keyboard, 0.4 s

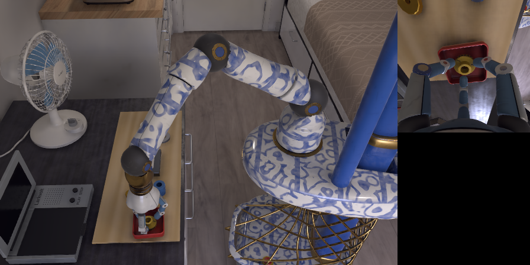R -156 873 559, -1 100 -1, 84 0 -55, 40, tips 0 -28 146, 25 14 146, -24 13 146. Base. Camera 911, -1 69 73, 100 1 0

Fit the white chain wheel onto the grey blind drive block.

> a1 r46 w8
